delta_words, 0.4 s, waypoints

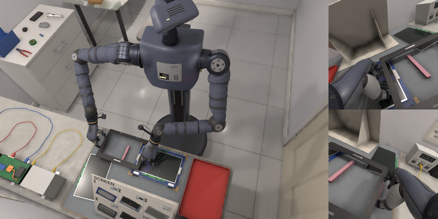R -493 1228 533, 28 95 -13, -33 -3 -94, 38, tips 12 10 124, 13 83 125, 6 43 75, -10 40 66, -19 34 61. L -215 1227 433, -29 95 7, 32 3 95, 37, tips 12 -11 124, 14 -84 125, 6 -44 75, -10 -40 67, -20 -34 60. Base. Camera 1283, -7 85 52, 100 8 0

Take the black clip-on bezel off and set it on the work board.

R left 64 down 11 away 28 tipnear 1 close 1t503500500i502500500m500500500r500500500l501500500 L left 69 down 11 away 32 tipnear 1t504500500i502500500m500500500r500500500l501500500 B500500500
